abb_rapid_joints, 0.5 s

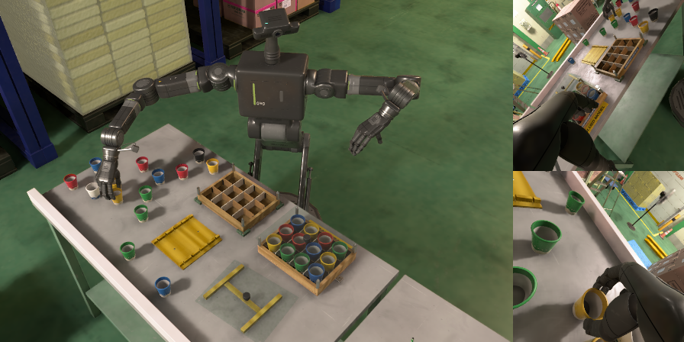R joints 60 76 -59 75 82 -50 2, 517 -563 907, 0 0 -100, 100 -8 0, 44, tips 15 17 125, 24 77 125, 6 76 126, -10 41 66, -21 39 59. L joints -12 92 40 103 123 -87 -40, 352 398 1118, 0 1 -100, -50 87 0, 96, tips 15 12 123, 21 -106 124, 4 -106 125, -13 -107 122, -28 -104 102. Torso joints 285. Base. Camera 1808 300 2265, -73 -16 -66, -18 98 -4
T_ROB_R: MoveAbsJ [60.1,75.8,-59.3,75.0,81.7,-50.1,2.3], vmax, fine, tool0;
T_ROB_R: g_MoveTo 44.5;
T_ROB_R: Set_thumb [15.1,17.0,124.9];
T_ROB_R: Set_index [23.7,76.8,125.5];
T_ROB_R: Set_middle [6.1,76.1,125.7];
T_ROB_R: Set_ring [-9.9,40.6,65.6];
T_ROB_R: Set_little [-21.4,39.5,59.4];
T_ROB_L: MoveAbsJ [-11.7,92.1,40.4,102.8,123.0,-87.0,-39.7], vmax, fine, tool0;
T_ROB_L: g_MoveTo 96.0;
T_ROB_L: Set_thumb [15.1,12.0,123.1];
T_ROB_L: Set_index [21.1,-105.7,124.2];
T_ROB_L: Set_middle [4.0,-106.2,125.3];
T_ROB_L: Set_ring [-12.6,-106.9,121.5];
T_ROB_L: Set_little [-28.1,-104.4,102.2];
Set_torso [284.8];
Set_base [0.0,0.0,0.0];

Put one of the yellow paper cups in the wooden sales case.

T_ROB_R: MoveAbsJ [62.7,76.8,-57.8,78.1,81.5,-54.5,2.7], vmax, fine, tool0;
T_ROB_R: g_MoveTo 27.3;
T_ROB_R: Set_thumb [15.1,23.1,123.9];
T_ROB_R: Set_index [23.7,72.7,125.5];
T_ROB_R: Set_middle [6.1,72.7,124.6];
T_ROB_R: Set_ring [-9.9,40.6,63.1];
T_ROB_R: Set_little [-21.4,39.5,57.4];
